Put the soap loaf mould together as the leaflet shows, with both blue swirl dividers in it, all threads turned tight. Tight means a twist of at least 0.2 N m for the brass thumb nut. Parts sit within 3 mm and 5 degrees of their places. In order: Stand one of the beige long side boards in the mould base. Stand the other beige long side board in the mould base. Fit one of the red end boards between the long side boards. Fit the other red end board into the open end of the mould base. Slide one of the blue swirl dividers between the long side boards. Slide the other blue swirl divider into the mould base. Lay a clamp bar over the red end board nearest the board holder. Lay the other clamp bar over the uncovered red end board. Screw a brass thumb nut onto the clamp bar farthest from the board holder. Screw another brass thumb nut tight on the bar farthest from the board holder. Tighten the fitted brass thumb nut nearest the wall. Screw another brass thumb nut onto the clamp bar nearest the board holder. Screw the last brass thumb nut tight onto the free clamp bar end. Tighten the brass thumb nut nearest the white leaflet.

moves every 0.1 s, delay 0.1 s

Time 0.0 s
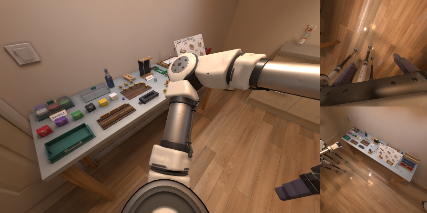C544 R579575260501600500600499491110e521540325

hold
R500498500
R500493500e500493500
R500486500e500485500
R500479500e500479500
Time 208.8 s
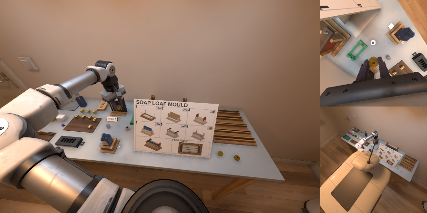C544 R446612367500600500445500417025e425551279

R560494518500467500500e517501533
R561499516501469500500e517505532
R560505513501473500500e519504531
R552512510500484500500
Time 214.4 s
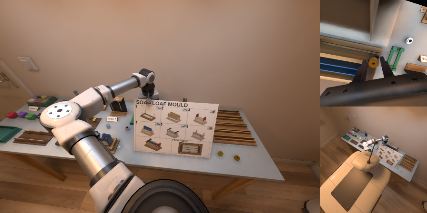C544 R485627377500600500411501455036e434564302

R500500500500438500500
R500500500500438500500
R500500500500442501464
R500500500500463500500
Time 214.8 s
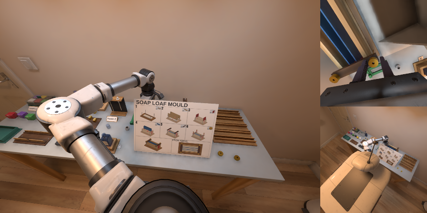C544 R485627377501600501479501402036e435560301

R500500500500485500500
hold
hold
hold
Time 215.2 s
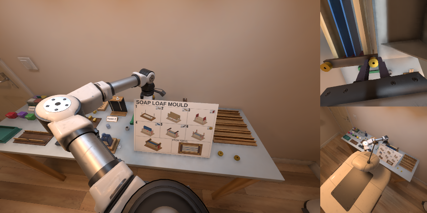C544 R485627377500600501502501400024e435558301

R500500500500504500500
R500500500500522500500
R500500500500542500500e497510501
R500500500500553500500
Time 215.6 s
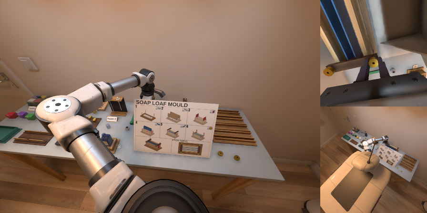C544 R485627377500600501489501401024e435559301

R500500500500555500500
R500500499500555500500
R500500499500554500500
R500500499500555500500
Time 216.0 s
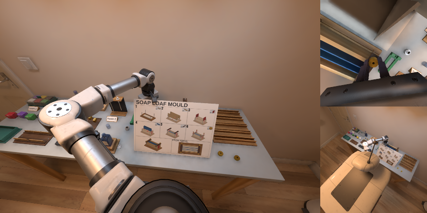C544 R485627377500600501417501444024e434563301

R500500499500555500500
R500500499499555500500
R500500499499555500500
R500500499500555500500
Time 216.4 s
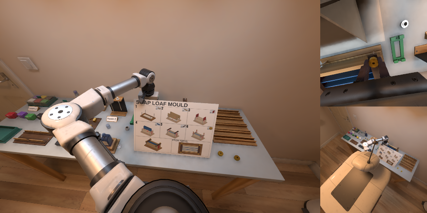C544 R485627377500600501402500520024e434566302

R499500499500555500500
R499500499499555500500
R499500499499555500500
R499500499500555500500
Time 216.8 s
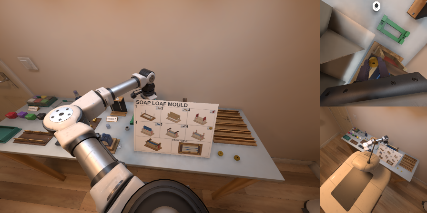C544 R485627377500600501445499584024e433568302

R499500499500551500512e499508501
R499500500499533500500
hold
R500500500500502500500
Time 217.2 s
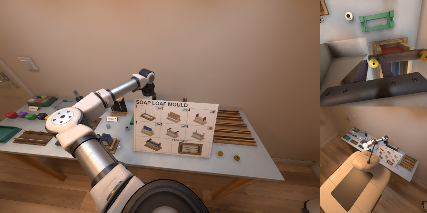C544 R485627377500600501501499600036e433571302

R501500500500496500500
R500500500500475500500
R500500500500452501500
R500500500500440501500
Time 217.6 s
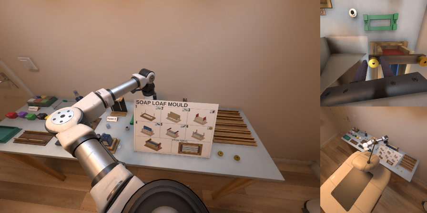C544 R485627377500600501478499598036e433570302

R500500500501438500500
R500500500501438500500
R500500500500438500500
R500500500500437500500
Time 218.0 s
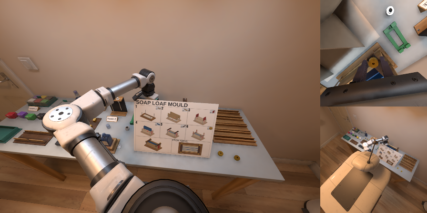C544 R485627377500600501416499554036e433567302

R500500500500437500500e500495499
R500499500500438500500
R500500500500438500500
R500500500500438500500
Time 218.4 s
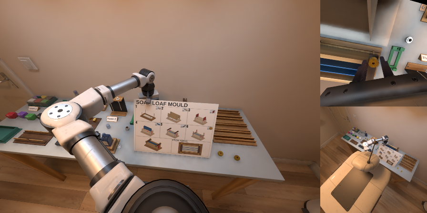C544 R485627377500600500405500468036e434565302

R500500500500438501500
R500499500500438501500
R500500500501441500464
R500500500501462500500e500497499
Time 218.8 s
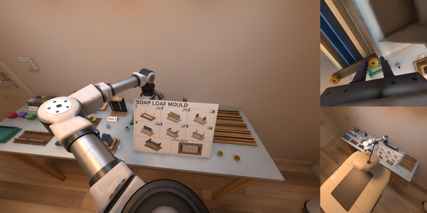C544 R485627376500600500466500406036e435560302

hold
hold
R500500500500500500500
hold
hold
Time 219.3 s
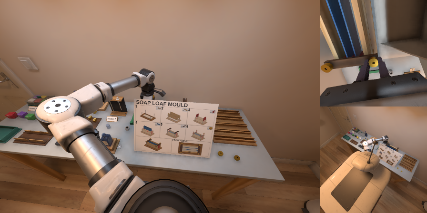C544 R485627377500600501499501400024e435559301

R500500500499525500500
R501501500499550500500
R501501500499561500500
R501501500499561500500
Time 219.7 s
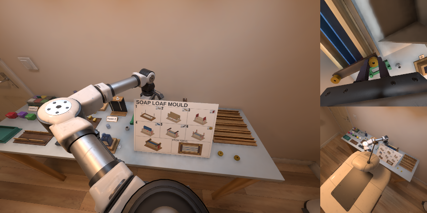C544 R485627377500600501456501410024e435561301

R500501500499562500500
R500501500499562500500
R500501500499562500500
R500501499499562500500
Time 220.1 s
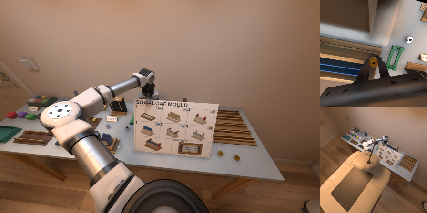C544 R485627377500600501406500467024e434564302

R500501499499562500500
R500501499499562500500
R500501500499562500500
R500501500499562500500
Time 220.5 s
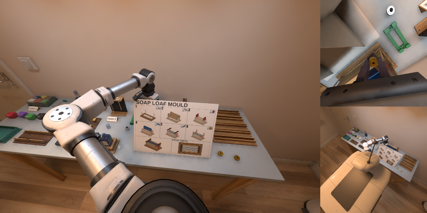C544 R485627377500600501422500562024e433567302

R500501500500562500500
R500501500500558500512
R499501500500537500500
R499501500500514500500
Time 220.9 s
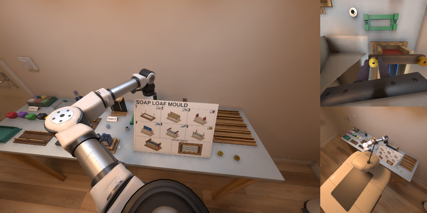C544 R485627377500600501493499600024e433570302

hold
hold
R500500500500500500500
R501499500500496500500e501504502
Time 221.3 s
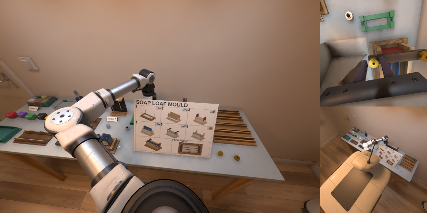C544 R485627377500600501498499600036e433570302

R501500500500475500500e500501501
R500500500500452500500
R499500500500440500500
R500500500500438500500
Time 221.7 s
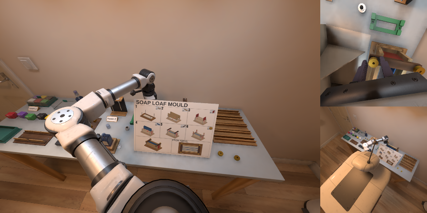C544 R485627377500600501455499589036e433570302

R500500500500438501500
R500500500500438501500
R500499500501438500500
R500500500501438500500
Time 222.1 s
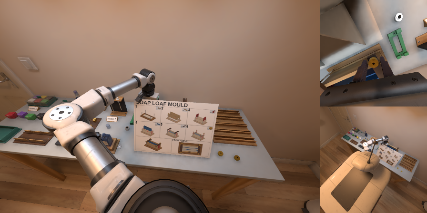C544 R485627377500600500402500521036e434567302

R500500500500438500500e501495500
R500500500500437500500
R500500500500437500500
R500500500500438500500
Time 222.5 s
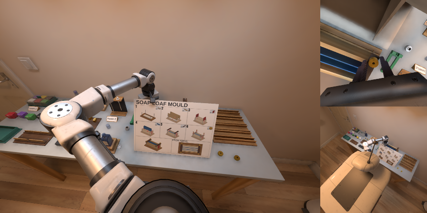C544 R485627376500600500423500436036e434564302

R500499500500438500500
R500500500500442500464
R500500501500463501500
R500500500500485501500
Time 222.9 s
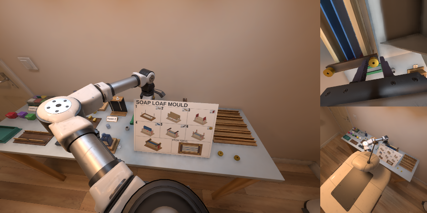C544 R485627377500600500496500400036e435560301

hold
hold
hold
R500500500500505500500
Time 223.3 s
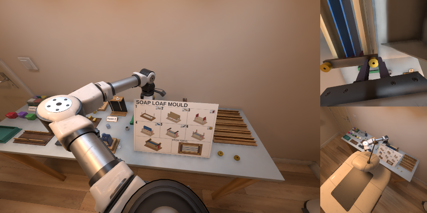C544 R485627377500600500502500400024e435559302

R500500500500525500500
R500500500500548499500
R500500500500560499500e496514500
R500500500500562500500
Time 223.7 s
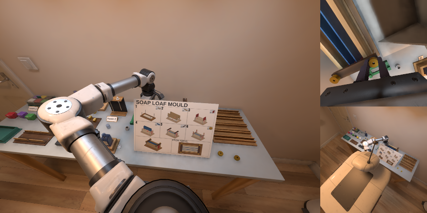C544 R485627377500600500457500410024e435560302

R500500500500562500500
R500500500499562500500
R500500500499562500500
R500500500499562500500
